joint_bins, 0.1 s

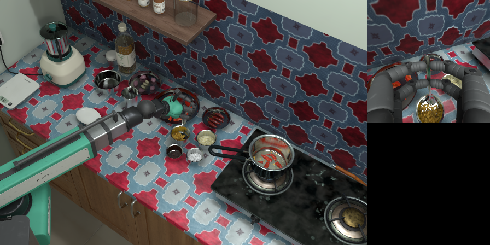R joints 63 51 51 1 -30 90, 412 -706 983, 40 -77 -50, -89 -45 -1, 4, tips 18 -11 130, 18 9 130, -18 9 131, -18 -8 131. Torso joints 777. Camera -875 -470 2481, 62 -10 -78, -16 -99 0

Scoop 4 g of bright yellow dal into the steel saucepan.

128 128 128 128 128 128 0 128 128 128 128 128 128 128 128 128 128 128 128 120
